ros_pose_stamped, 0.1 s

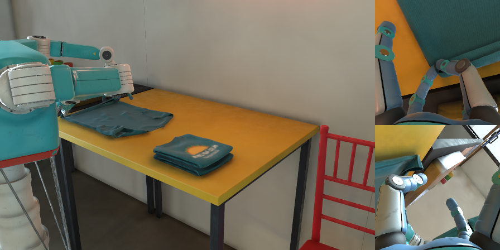R 291 314 71, 9 90 -43, 3 43 90, 45, tips 0 -29 123, 96 0 108, 0 29 123, -96 0 108. L 575 380 25, 12 -10 -99, -83 -56 -4, 0, tips 0 7 122, 75 0 122, 0 -7 121, -76 0 122. Base. Camera -159 -1191 534, 55 75 -36, 81 -59 -1
right_pose: {position: {x: 0.2907, y: 0.3138, z: 0.0710}, orientation: {x: 0.037, y: 0.845, z: 0.533, w: 0.028}}
right_gripper: {position: 0.0448}
right_thumb: {thumb_x: 0.0000, thumb_y: -0.0292, thumb_z: 0.1232}
right_index: {index_x: 0.0960, index_y: 0.0000, index_z: 0.1085}
right_middle: {middle_x: 0.0000, middle_y: 0.0290, middle_z: 0.1234}
right_ring: {ring_x: -0.0958, ring_y: 0.0000, ring_z: 0.1083}
left_pose: {position: {x: 0.5747, y: 0.3802, z: 0.0246}, orientation: {x: 0.881, y: -0.467, z: 0.075, w: 0.018}}
left_gripper: {position: 0.0000}
left_thumb: {thumb_x: 0.0000, thumb_y: 0.0067, thumb_z: 0.1215}
left_index: {index_x: 0.0752, index_y: 0.0000, index_z: 0.1219}
left_middle: {middle_x: 0.0000, middle_y: -0.0066, middle_z: 0.1208}
left_ring: {ring_x: -0.0757, ring_y: 0.0000, ring_z: 0.1218}
base: {forward: 0.0000, left: 0.0000, turn_left: 0.000}

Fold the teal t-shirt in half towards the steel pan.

right_pose: {position: {x: 0.2921, y: 0.3090, z: 0.0736}, orientation: {x: 0.034, y: 0.846, z: 0.532, w: 0.024}}
right_gripper: {position: 0.0462}
right_thumb: {thumb_x: 0.0000, thumb_y: -0.0307, thumb_z: 0.1232}
right_index: {index_x: 0.0963, index_y: 0.0000, index_z: 0.1081}
right_middle: {middle_x: 0.0000, middle_y: 0.0305, middle_z: 0.1234}
right_ring: {ring_x: -0.0959, ring_y: 0.0000, ring_z: 0.1082}
left_pose: {position: {x: 0.5747, y: 0.3802, z: 0.0248}, orientation: {x: 0.881, y: -0.467, z: 0.075, w: 0.018}}
left_thumb: {thumb_x: 0.0000, thumb_y: 0.0007, thumb_z: 0.1187}
left_index: {index_x: 0.0755, index_y: 0.0000, index_z: 0.1223}
left_middle: {middle_x: 0.0000, middle_y: 0.0016, middle_z: 0.1160}
left_ring: {ring_x: -0.0756, ring_y: 0.0000, ring_z: 0.1219}
